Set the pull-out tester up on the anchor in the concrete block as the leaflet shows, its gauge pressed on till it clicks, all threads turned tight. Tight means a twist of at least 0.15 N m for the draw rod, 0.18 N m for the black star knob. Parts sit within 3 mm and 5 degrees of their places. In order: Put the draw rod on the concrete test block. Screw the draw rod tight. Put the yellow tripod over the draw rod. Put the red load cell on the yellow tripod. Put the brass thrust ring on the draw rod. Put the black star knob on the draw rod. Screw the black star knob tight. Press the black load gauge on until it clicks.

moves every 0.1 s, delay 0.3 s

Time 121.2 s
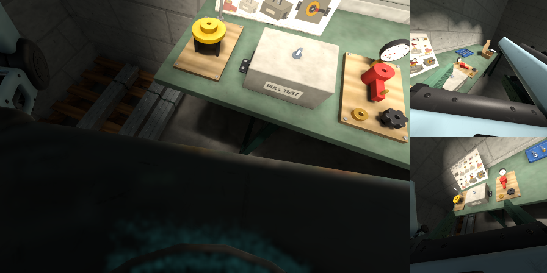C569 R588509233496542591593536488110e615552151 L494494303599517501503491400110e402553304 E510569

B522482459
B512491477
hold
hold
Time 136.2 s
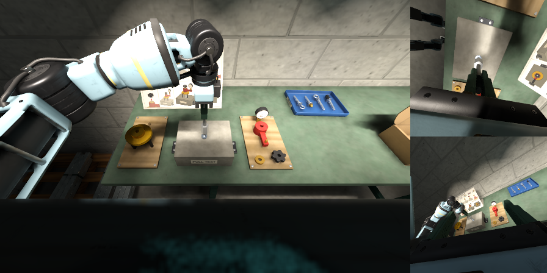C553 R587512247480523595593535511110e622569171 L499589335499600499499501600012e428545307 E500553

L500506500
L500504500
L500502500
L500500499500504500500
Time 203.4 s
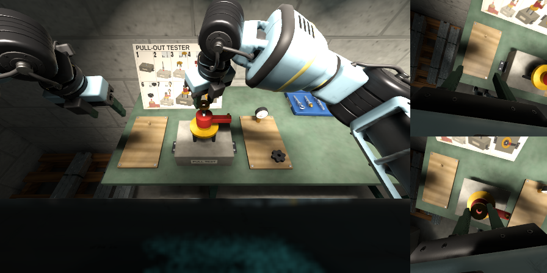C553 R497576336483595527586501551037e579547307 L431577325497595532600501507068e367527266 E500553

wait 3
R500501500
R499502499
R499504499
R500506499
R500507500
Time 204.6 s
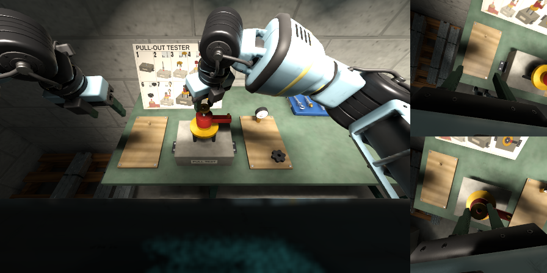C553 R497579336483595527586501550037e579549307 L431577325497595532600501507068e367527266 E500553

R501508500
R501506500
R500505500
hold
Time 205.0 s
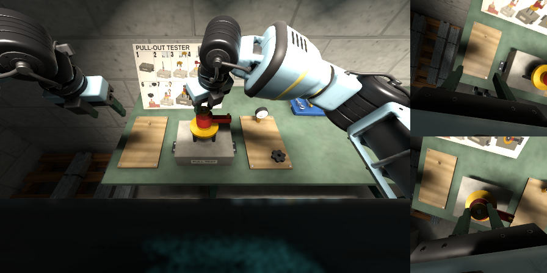C553 R497582336483595527586501550037e580550307 L431577325497595532600501507068e367527266 E500553

R500501500
hold
hold
R500501500500500500517
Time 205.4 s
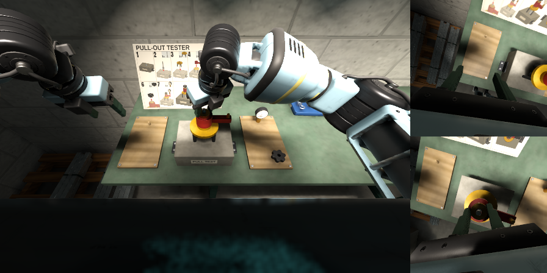C553 R497584336483595527586501550037e580552307 L431577325497595532600501507068e367527266 E500553

hold
hold
hold
hold
hold
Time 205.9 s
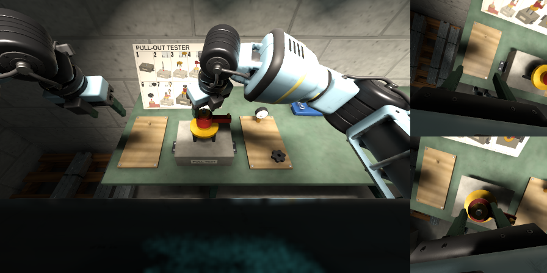C553 R497584336483595527586501550054e580552307 L431577325497595532600501507068e367527266 E500553

R500487500
R503476500500499500526
R513478497499495499500
R526488494497490498500 L500500500
R540496492496485498500
R548503490496481497500
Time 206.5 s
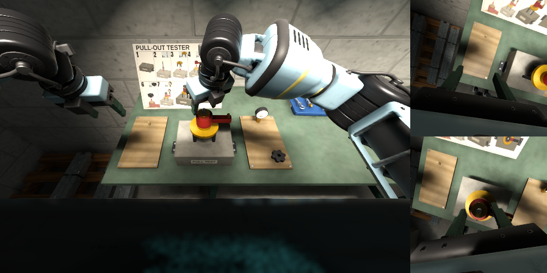C553 R498579336483595527586501551064e580549307 L431577325497595532600501507068e367527266 E500553

R548512490497480496500
R544520491497481495500
R544528490497480494500
R547532490497479494500
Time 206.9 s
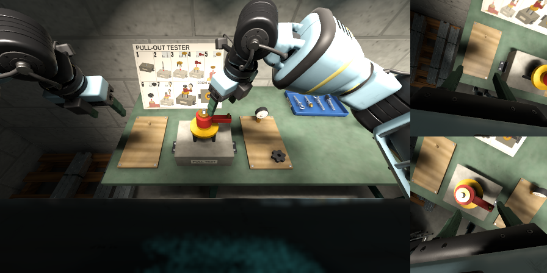C553 R514576333482597519573501568080e594549303 L431577325497595532600501507068e367527266 E500553

R549533490497478494500
R550534489497477494500
R549534489498477493500
R549533490498477493500
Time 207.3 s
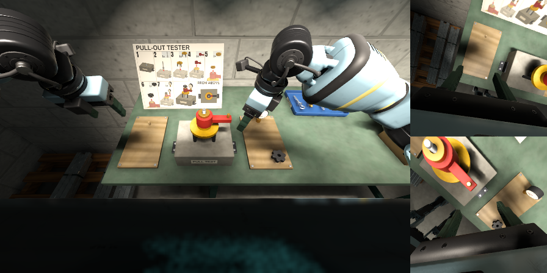C553 R534588329485598510549499587080e611554293 L431577325497595532600500507068e367527266 E500553

R547531490497478494500
R543530491497480495500
R533526493498485496500
R523521495499490497500
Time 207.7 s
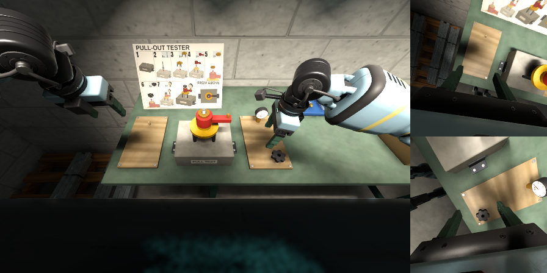C553 R559604324494600502511499599080e627559278 L431577325497595532600500507068e367527266 E500553

R512520498500494498500
R504519500
R500512500
R500504500
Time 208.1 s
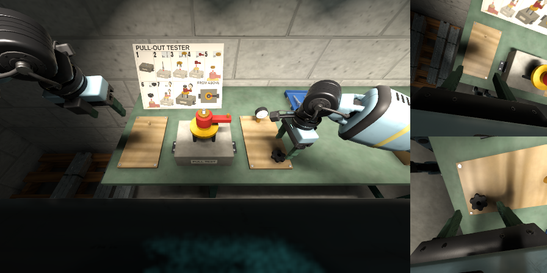C553 R571614321498600498492501600080e631560272 L431577325497595532600501507068e367527266 E500553

hold
hold
hold
hold
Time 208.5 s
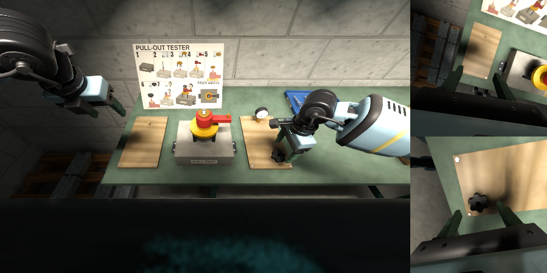C553 R572620321499600499490501599080e631562271 L431577325497595532600501507068e367527266 E500553

hold
R499507500500500500488
R499514499
R499520499501500499500
R499523500
R500520500
R501513500
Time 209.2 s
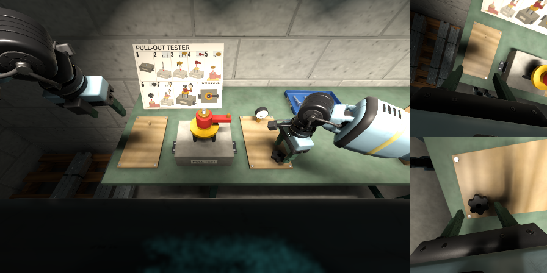C553 R572623321499600499490501599068e631563271 L431577325497595532600501507068e367527266 E500553

R500506500
hold
hold
R500500500500500500460
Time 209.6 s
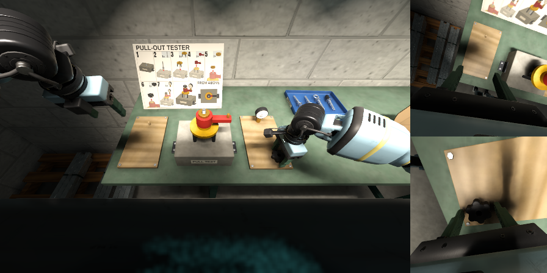C553 R572631321500600500490500600068e630566271 L431577325497595532600501507068e367527266 E500553

R500500500500500500460
R500500500500500500460
R500500500500500500460
R500500500500500500490
R500500500500500500490
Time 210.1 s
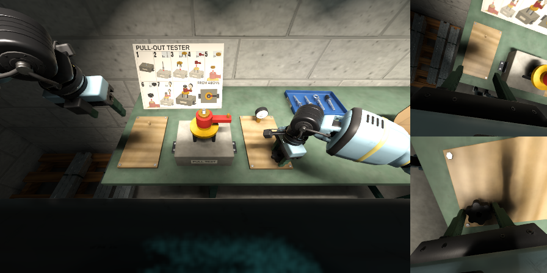C553 R572631321500600500490500600050e630567271 L431577325497595532600501507068e367527266 E500553

R500500500500500500490
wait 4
R500491500e502493502
R499480500500499500500
R497469501500497500500
R493464502500493500500
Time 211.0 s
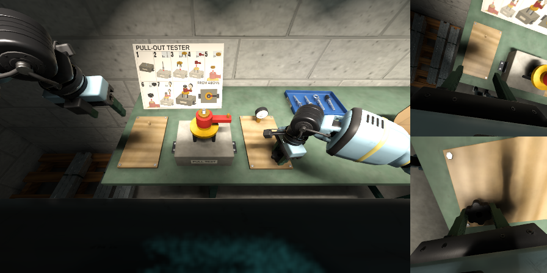C553 R572631321500600500490500600049e630567271 L431577325497595532600501507068e367527266 E500553

R484468504500485500500
R476474505499476500500
R468472507499468500500
R464469508500464500500
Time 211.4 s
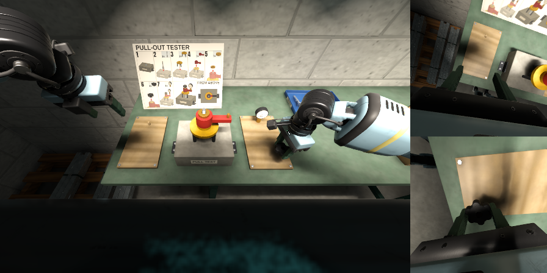C553 R569617322500600500482500598049e630561272 L431576324497595532600501507068e367527266 E500553

R462468508500462500500
R461468508500461500500
R461468508500462501500
R462468508500462501500e469482525
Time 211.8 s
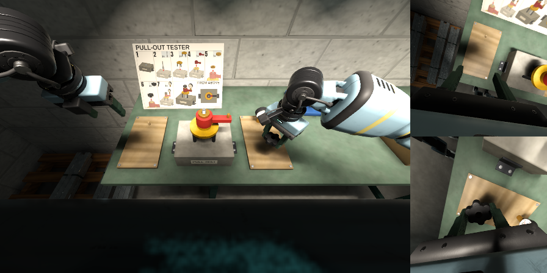C553 R555604324500600500436500577049e622558282 L431577324497595532600501507068e367527266 E500553

R461467508500461500500e469472523
R462468508501461500500e468470520
R462468508501462500500e468467517
R463470507500463500500e467470514
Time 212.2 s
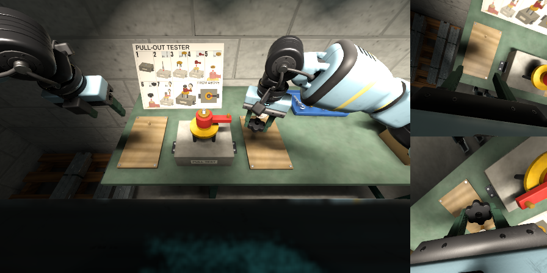C553 R538590327500600500404500528049e609552294 L431577325497595532600501507068e367527266 E500553

R463474507500463500500e464479513
R462479508500464501500e464480510
R459488509500465501500e462482509
R458494509501466500500e459489508
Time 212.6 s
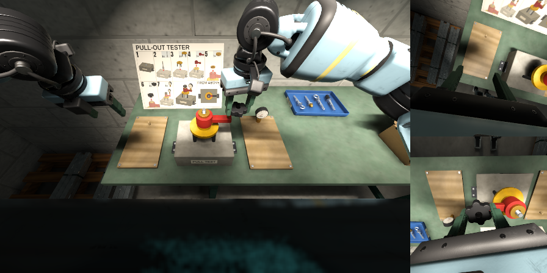C553 R521577331500600500404500471049e594539303 L431577325497595532600501507068e367527266 E500553

R464501507500471500500
R474503506500479501500
R486507503501488501500
R495508501
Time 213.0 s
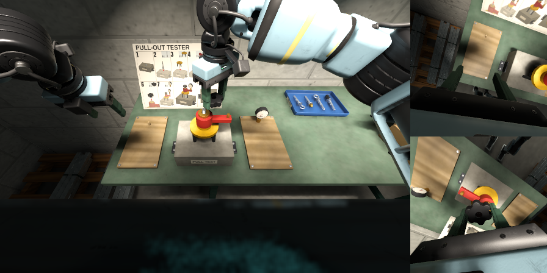C553 R503572334500600499432499426049e577532307 L431577325497595532600501507068e367527266 E500553

R500506500500499500500
hold
R500501500
hold
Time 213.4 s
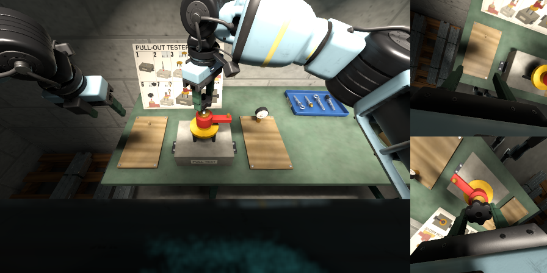C553 R498575335499600500445499417049e570533308 L431577325497595532600501507068e367527266 E500553

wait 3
R501501500500499500500
R501502499501497500500
R501504499501496500500
R501505499501495500500
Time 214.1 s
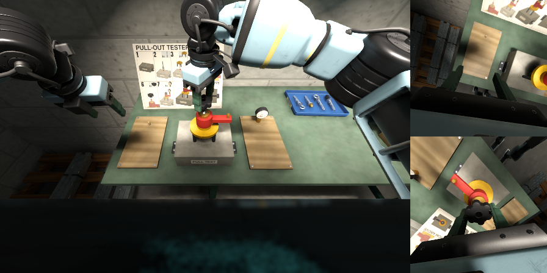C553 R498575335499600500445499417049e570534308 L431577325497595532600501507068e367527266 E500553

R500506499
R500507500500499500500
R500506500
R500505500
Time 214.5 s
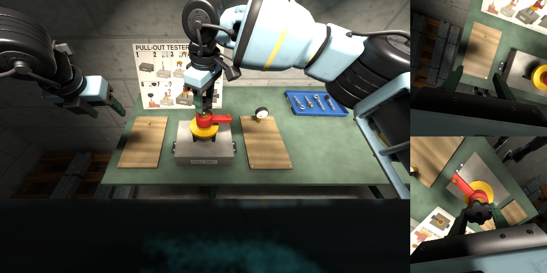C553 R498577335499600501450500414049e571534308 L431577325497595532600501507068e367527266 E500553

hold
R500502499500503499500
R500502499500522500500
R500502499500543500500
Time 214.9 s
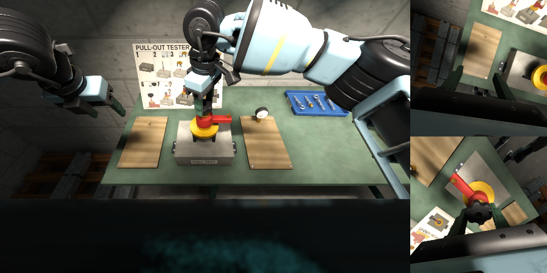C553 R498579335499600500450500413049e571536308 L431577325497595532600501507068e367527266 E500553

R500502499499553500500
R501502500500555500500
R501502500500555501500
R501502500499556501500e501496499
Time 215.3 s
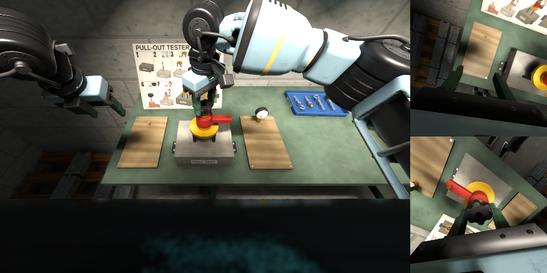C553 R498580335499600501418500442049e571535308 L431577325497595532600501507068e367527266 E500553

R501502500500555501500
R501502500500555501500
R501502500500555502500
R501501500500556502500
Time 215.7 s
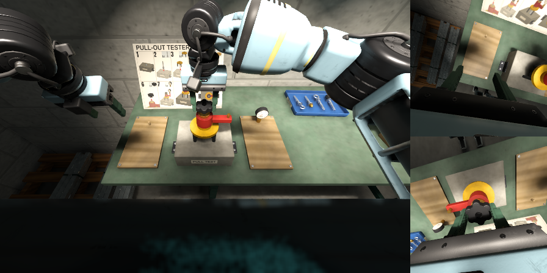C553 R498580335500600501401500511049e571534308 L431577325497595532600501507068e367527266 E500553

R502501500500556502500
R502501499501555502500
R502501499501554502500
R502501499501555502500e505494499
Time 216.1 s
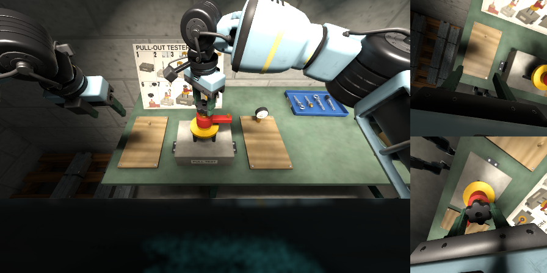C553 R498580335501600500441500581049e570533308 L431577325497595532600501507068e367527266 E500553

R502501499501556501500
R502501499501555501500
R502501499501555501500
R502501498501555500500
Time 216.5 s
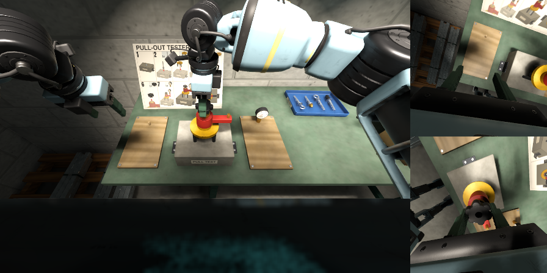C553 R498580335500600500520500598049e571531307 L431577325497595532600501507068e367527266 E500553

R502501498501554500500
R502501498500554501500
R502501498500555501500
R501500498500555501500e501492498
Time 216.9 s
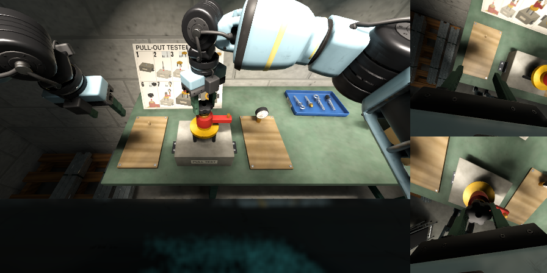C553 R498580335499600500586501552049e571530307 L431577325497595532600501507068e367527266 E500553

R501500498500555501500
R501500498500555501500
R501500498500555501500
R500500498501555501500
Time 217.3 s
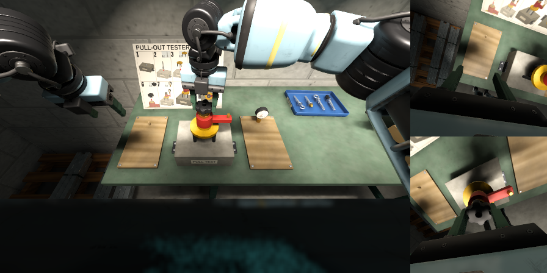C553 R498580335500600500596500473049e571527306 L431577325497595532600501507068e367527266 E500553

R500500498501555501500
R500500498501551501500
R500500499501532501500
hold
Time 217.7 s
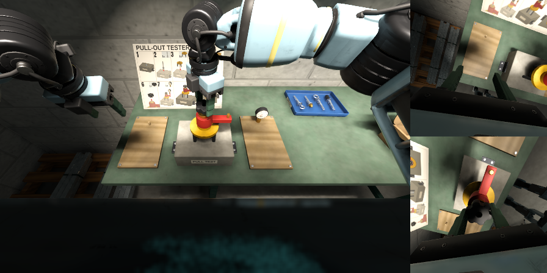C553 R498580335500600500535500406049e570524306 L431577325497595532600501507068e367527266 E500553

R500500499501502501500
hold
R500500499501500501519
hold
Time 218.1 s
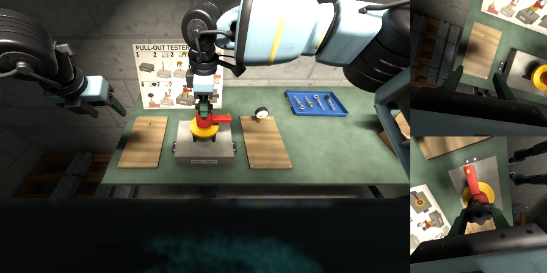C553 R498580335500600500497500400049e570524306 L431577325497595532600501507068e367527266 E500553

hold
hold
R500500501500497500500
R500500500500478500500
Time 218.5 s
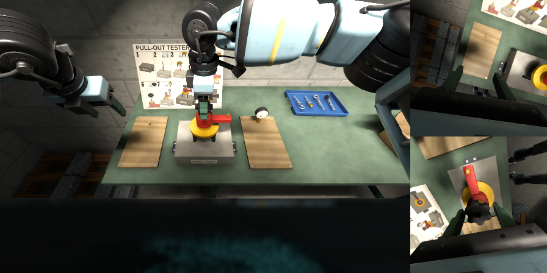C553 R498580335500600500497500400068e570524306 L431577325497595532600501507068e367527266 E500553

R500500500501457500500
R500500500501447499500
R500500500500446499500
R499500500500446499500
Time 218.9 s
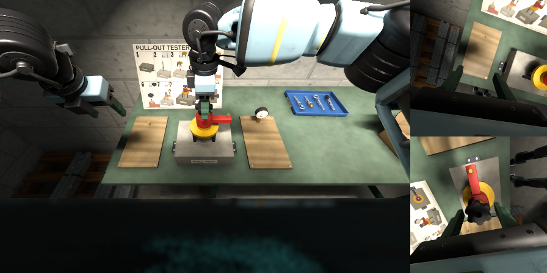C553 R498580335499600500511500401068e571524306 L431577325497595532600501507068e367527266 E500553

R499500500500447500500
R500501499500447499500
R501500500501446499500
R500500500500446500500e500502501
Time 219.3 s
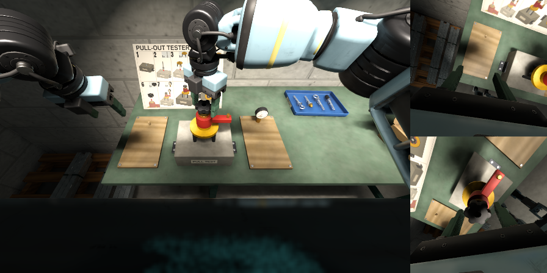C553 R498580335499600501580501440068e571527307 L431577325497595532600501507068e367527266 E500553

R500500500500447499500
R500500500501446499500
R500500500500446500500
R500501500500447500500
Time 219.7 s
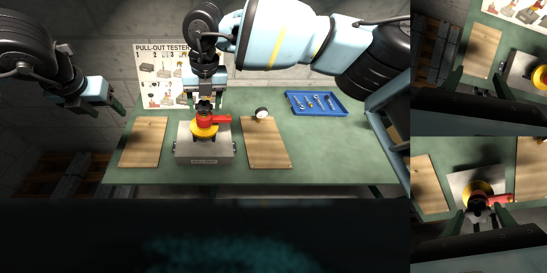C553 R498580335499600500598501518068e571529307 L431577325497595532600501507068e367527266 E500553

R500500500500447499500
R500500500500446499500
R500500500500446500500
R500500500500446500500
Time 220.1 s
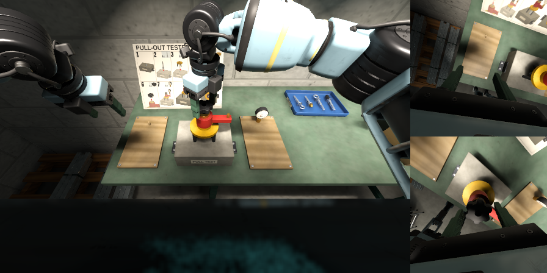C553 R498580335499600501554500584068e571531307 L431577325497595532600501507068e367527266 E500553

R500500500501447499500
R500500500501446499500
R500500500500447499500
R500501500500447499500
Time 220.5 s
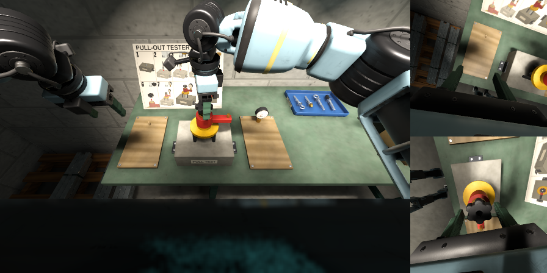C553 R498580335499600500475499597068e571533307 L431577325497595532600501507068e367527266 E500553

R500501500500446499500
R500500500500446499500
R499499500500446500500
R500500500500447500500
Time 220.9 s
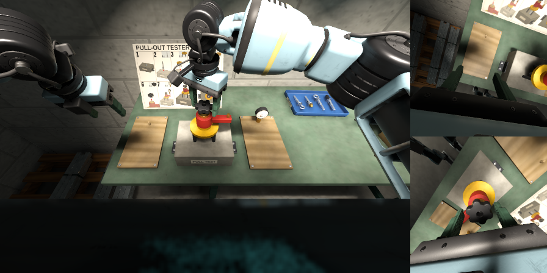C553 R498580335499600501412499548068e571534308 L431577325497595532600501507068e367527266 E500553

R500500500500446499500
R500500500500446499500
R500500500500450499500
R500501500500469500500
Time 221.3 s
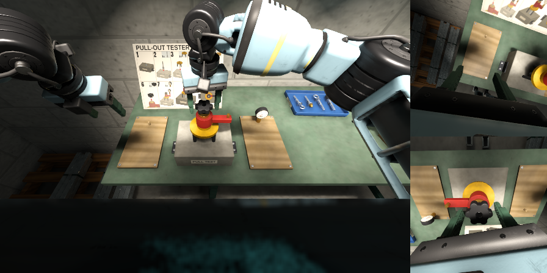C553 R498580335499600501409499459068e571536308 L431577325497595532600501507068e367527266 E500553

R500500500500489500500
hold
R500500500500500500460
R500500500500500500460
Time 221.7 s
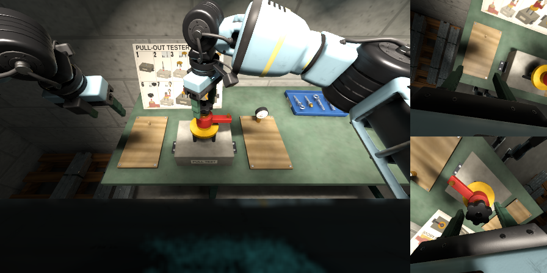C553 R498580335499600500446500416068e571537308 L431577325497595532600501507068e367527266 E500553

R500500500500500500460
R500500500500500500490
R500500500500504500490
R500500500500523500490e500495500
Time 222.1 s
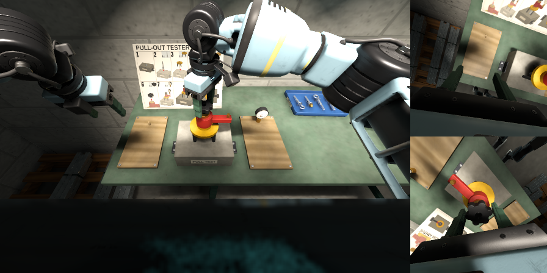C553 R498580335499600500447500415055e571537308 L431577325497595532600501507068e367527266 E500553

R500500500500544500500
R500500500500552500500
R500500500500553501500
R500500500500554501500
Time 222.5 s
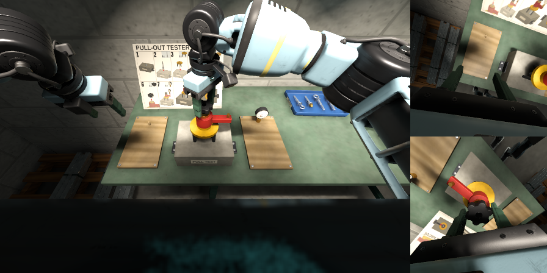C553 R498580335499600500435500424054e571536308 L431577325497595532600501507068e367527266 E500553

R501500500500554501500
R501500500500554501500
R501500500500554501500
R501499500500554501500
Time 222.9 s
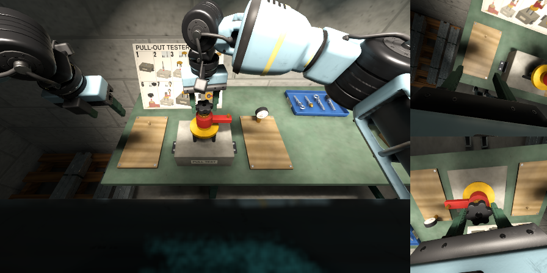C553 R498580334500600501400500494054e571535308 L431577324497595532600501507068e367527266 E500553

R502499500501553502500
R502499500501554502500e504494498
R502499500501555501500
R503499500501554501500
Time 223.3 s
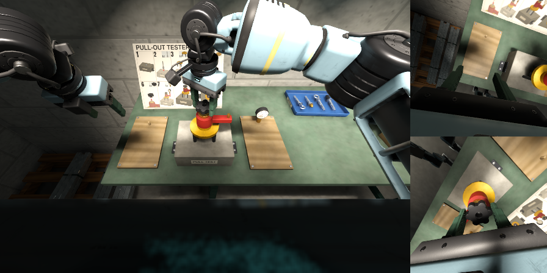C553 R498580334500600500435500576054e570534307 L431577324497595532600501507068e367527266 E500553

R503499499501554501500
R503499499501553500500
R503499499501553500500
R503499498501555500500
